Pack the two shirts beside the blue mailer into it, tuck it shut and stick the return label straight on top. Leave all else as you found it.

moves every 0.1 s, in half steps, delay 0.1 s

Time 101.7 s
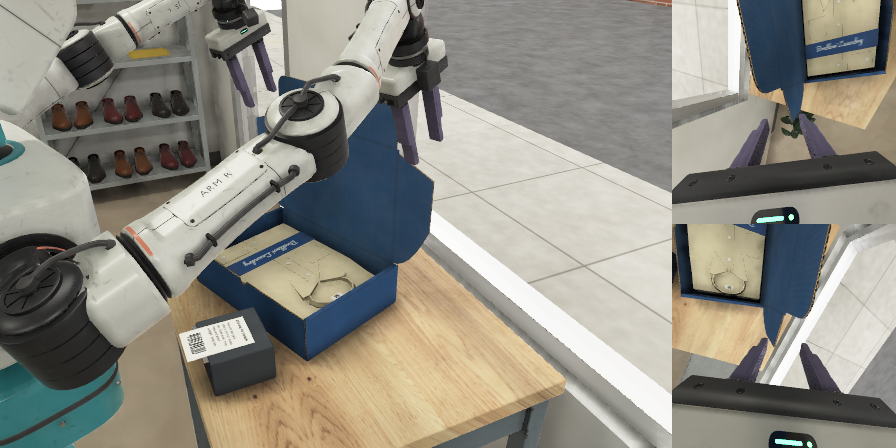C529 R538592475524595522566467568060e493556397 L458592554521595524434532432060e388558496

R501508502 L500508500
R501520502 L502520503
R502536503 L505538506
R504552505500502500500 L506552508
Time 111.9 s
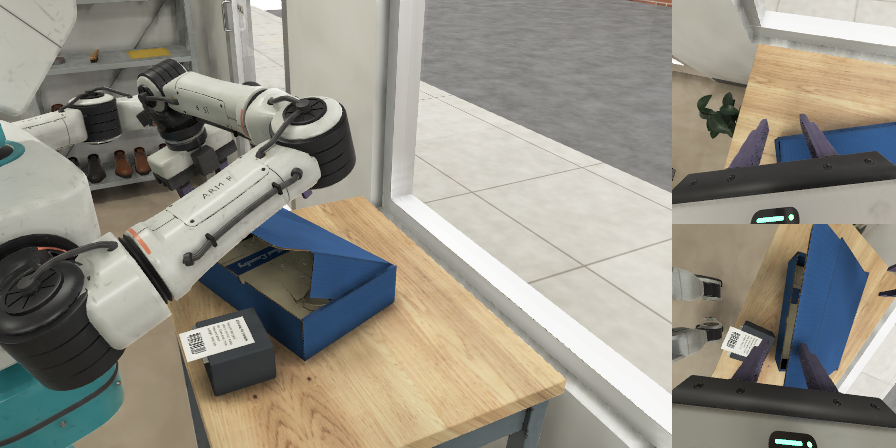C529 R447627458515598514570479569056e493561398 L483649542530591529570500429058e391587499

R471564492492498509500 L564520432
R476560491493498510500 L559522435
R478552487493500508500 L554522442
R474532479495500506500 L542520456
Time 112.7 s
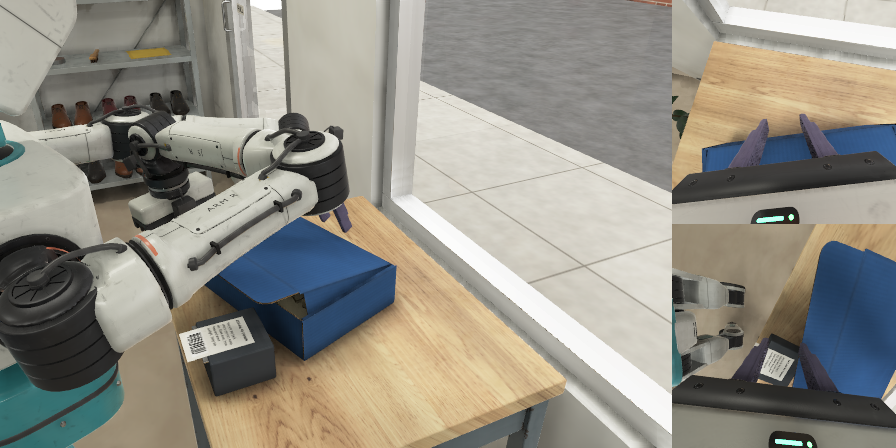C529 R435642450507600507571490570056e492570402 L501657522530591529570500429058e407590486

R495530496 L500520490
R504532505 L498516494
R508522507 L498510497
R505512504
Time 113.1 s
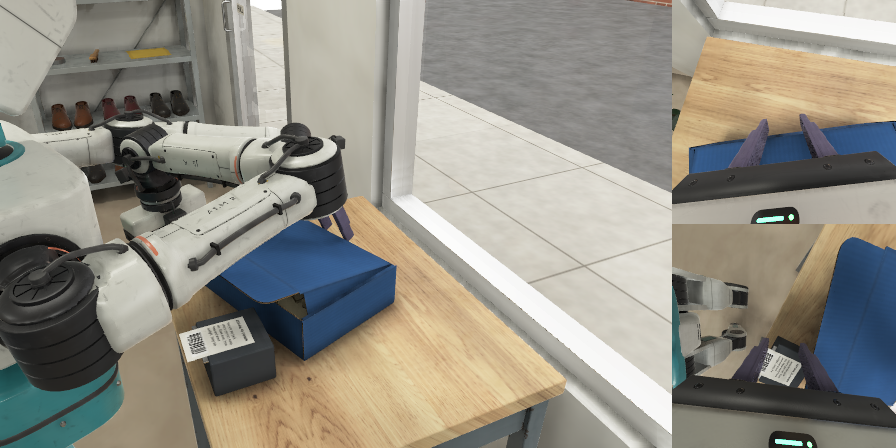C529 R434648449506600506571491570056e492573403 L501660520530591530570500429058e407592487

hold
R501500502 L500500500
hold
hold
hold
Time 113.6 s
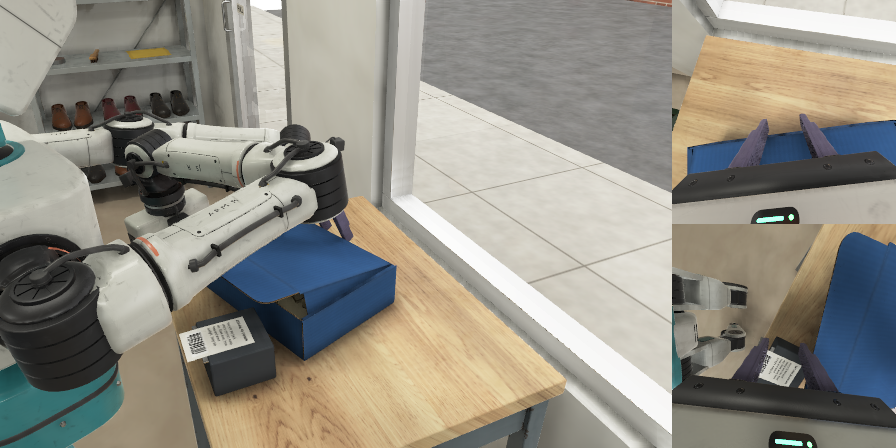C529 R435649449506600506571491570056e493574403 L500661520530591529570500429058e406592487

R506500505
R511502512
R519508518
R523512523
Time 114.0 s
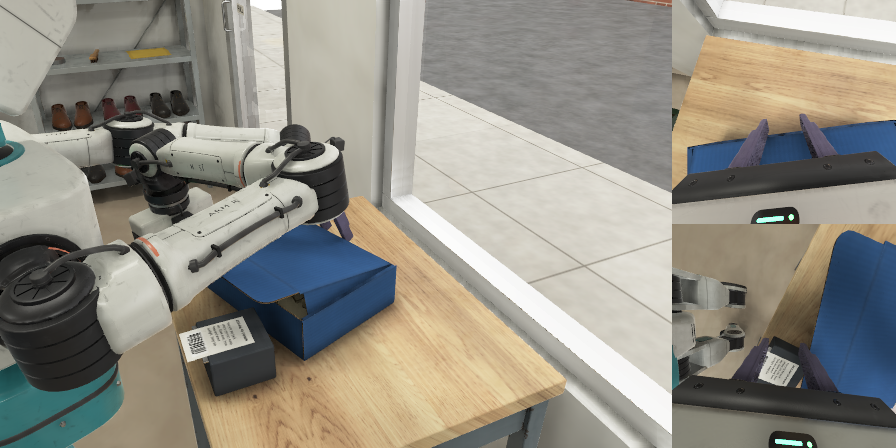C529 R437649451506600506571491570055e493574402 L500660520530591530570500429058e406592487

R528516527
R531518531 L498504494
R541520537502500496500
R547518545507500492500
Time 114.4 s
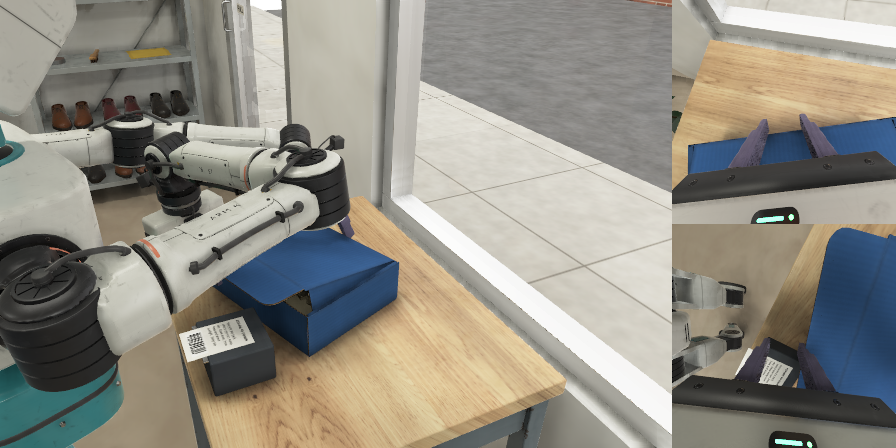C529 R439653454505600505570493571050e493576403 L501660523532589532571500430058e407592487

R558516554512502489500
R551514547510502490500
R547510545512500489500
R542504539513500488500
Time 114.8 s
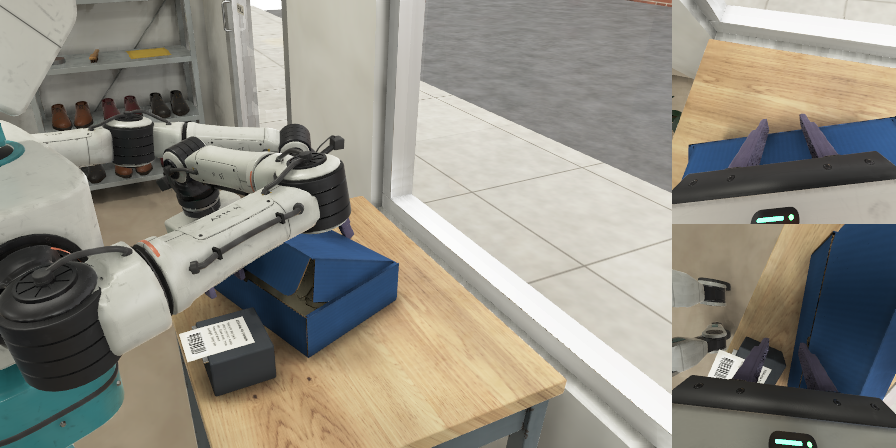C529 R451656466513598514569481569055e493577402 L501660521531590531571500429058e406592487

R517486510510500490500
R490468477507500492500
R468454451
R456446438502500496500
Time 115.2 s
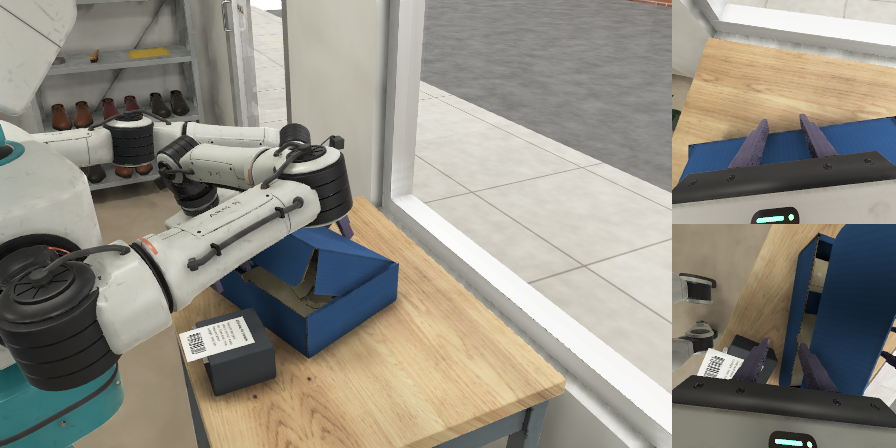C529 R447648459518597518568475568056e494573401 L501660521531590530571500429058e406592487

R464434442502502496500
R482424456502502496500
R511418482504500495500
R536418505504500495500
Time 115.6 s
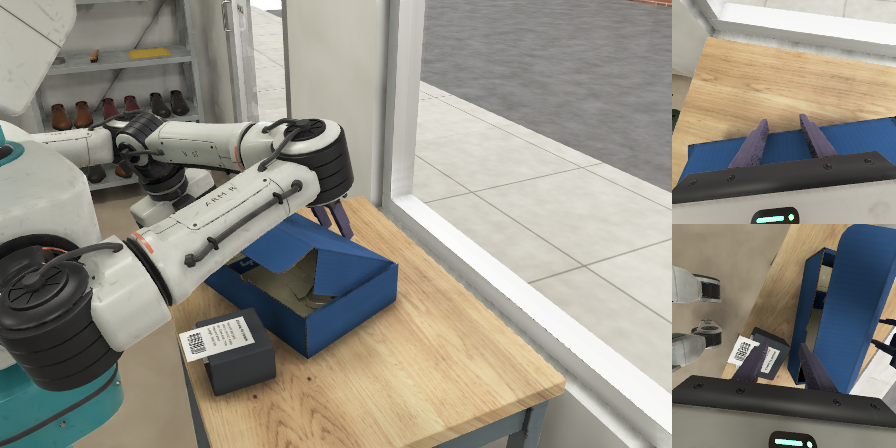C529 R445634453521596521568470567056e494563398 L501660521531590530570500429058e406592487

R555428529502500496500
R565444546502500496500
R568466556505500496500
R565486559505500496500e504498495
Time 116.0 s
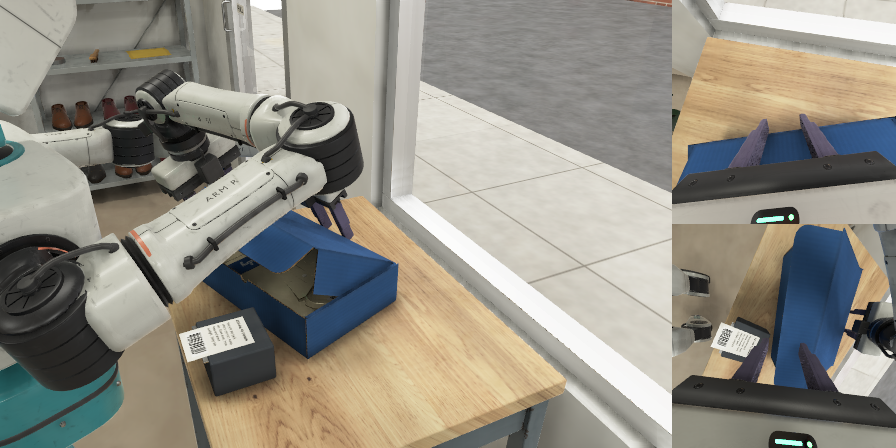C529 R458621461523594523567467567056e497559394 L501660521531590530570500429058e406592487

R545518543
R523544523502500496500
R511560512505500494500
R511562512510500493500
